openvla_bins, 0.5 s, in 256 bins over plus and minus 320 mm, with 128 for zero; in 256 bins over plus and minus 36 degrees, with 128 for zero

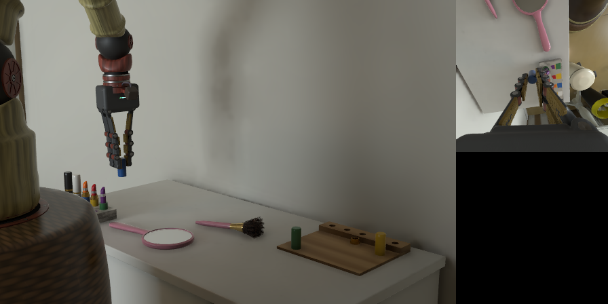R -256 16 1534, 3 98 21, -81 14 -56, 19. Base. Camera 477, -1 -98 -21

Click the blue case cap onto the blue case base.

92 130 142 127 130 129 0 128 128 128
